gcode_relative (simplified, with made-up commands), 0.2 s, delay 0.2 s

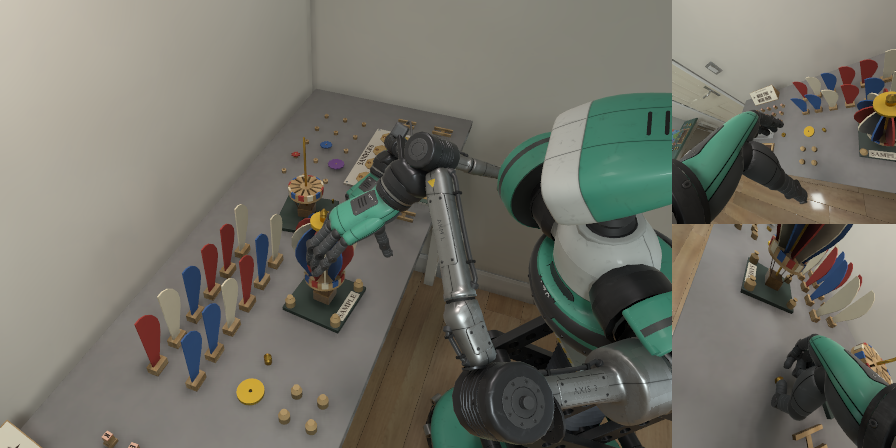R 388 -419 21, -1 1 -100, 87 49 0, 10, tips 18 29 106, 18 64 108, 6 44 74, -10 40 66, -21 39 59. L 499 -16 343, 0 0 -100, -100 0 0, 96, tips 15 12 123, 21 -106 124, 4 -106 125, -13 -107 122, -28 -104 102. Base. Camera 616 592 975, -11 -73 -68, -99 14 0

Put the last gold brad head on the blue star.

T1 G91 G1 X0.9 Y-2.8 Z-4.4 A-0.6 B-0.4 C0.0 S9.8
